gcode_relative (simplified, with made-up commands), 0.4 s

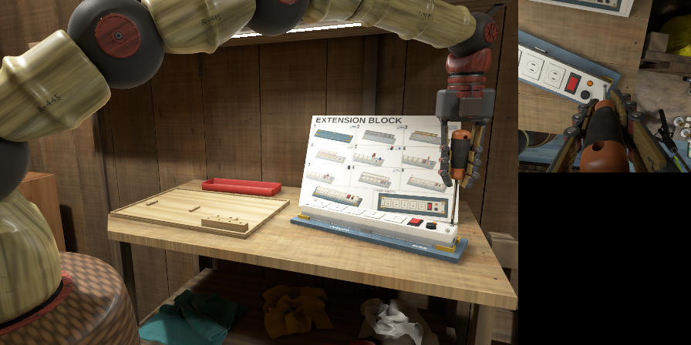R 751 -380 956, 0 0 -100, 47 -88 0, 27. Base. Camera -48 -530 1130, 74 64 -21, 65 -76 -2

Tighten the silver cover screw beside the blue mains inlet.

G91 G1 X-0.2 Y1.5 Z-0.1 A0.0 B-0.3 C-23.3 S0.0
